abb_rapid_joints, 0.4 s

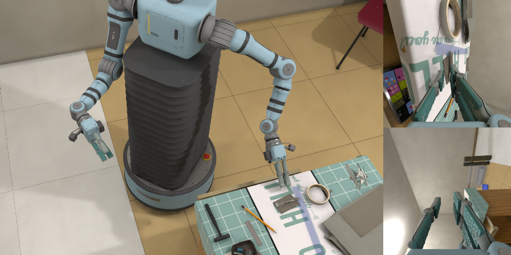R joints 21 -1 69 -90 59 2, 528 -7 202, 51 86 2, -4 4 -100, 28. L joints -44 51 86 128 34 -139, 222 613 37, 62 60 -50, 36 35 87, 13. Torso joints 323. Camera 1316 634 1603, -58 -23 -78, -44 90 6
T_ROB_R: MoveAbsJ [21.0,-1.0,68.8,-89.7,58.8,2.3], vmax, fine, tool0;
T_ROB_R: g_MoveTo 28.0;
T_ROB_L: MoveAbsJ [-44.4,50.7,85.5,128.4,34.3,-139.1], vmax, fine, tool0;
T_ROB_L: g_MoveTo 13.0;
Set_torso [323.0];

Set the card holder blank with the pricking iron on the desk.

T_ROB_L: MoveAbsJ [-47.5,51.2,88.7,124.6,38.8,-134.9], vmax, fine, tool0;
